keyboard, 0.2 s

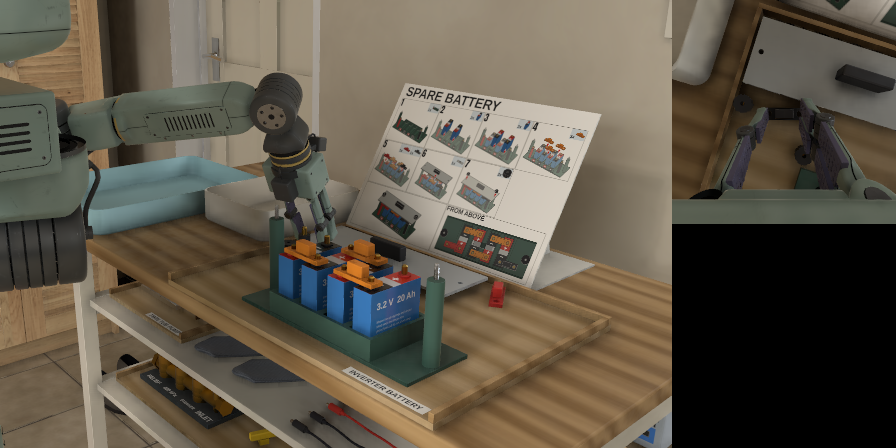R -31 407 1204, 21 91 36, 87 0 -50, 40. Base. Camera 471, 1 31 95, 100 -2 0

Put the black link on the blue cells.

> d1 f15 w1 q1 x6
